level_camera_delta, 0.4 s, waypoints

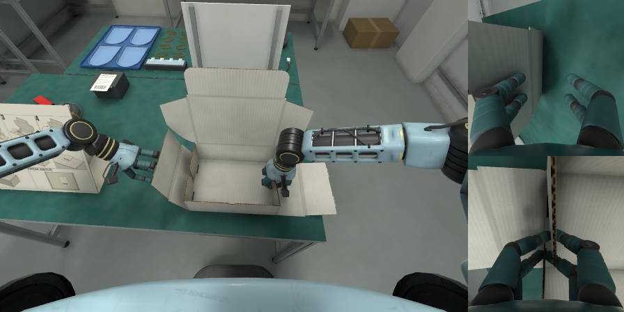R 138 613 297, 0 100 7, -100 0 0, 0, tips 19 2 126, 19 15 131, -19 4 127, -19 -10 130. L -242 555 304, 62 78 -2, -78 62 1, 61, tips 19 38 131, 19 -38 131, -19 -39 131, -19 39 131. Base. Head 0 57. Camera 659, 0 84 54, 100 0 0

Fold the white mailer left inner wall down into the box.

R500501500500500500500t500510494i500488496m500489494r500512495 L568490508501505510501i500500500r500500500 B500500500
